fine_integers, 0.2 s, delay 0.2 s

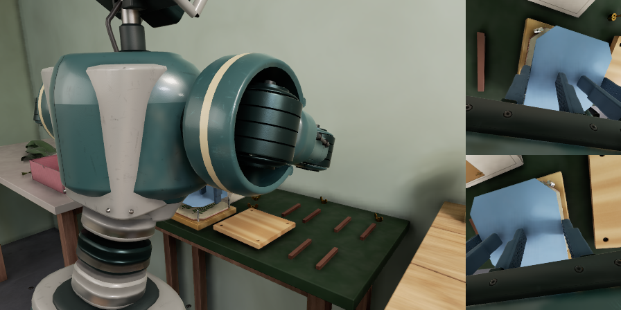R 375 180 77, 23 18 -96, -5 -98 -20, 54. L 380 282 79, 22 -28 -94, -5 -96 27, 39. Base. Camera -298 -471 434, 74 62 -25, 64 -77 -2
37483,18009,7675,-29313,1122,-3338,5433,38014,28220,7884,28422,-222,3252,3890,0,0,0

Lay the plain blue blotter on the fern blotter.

37445,18440,7148,-29230,1017,-3195,5320,37912,27694,7203,28175,-174,3019,3780,2,19,1
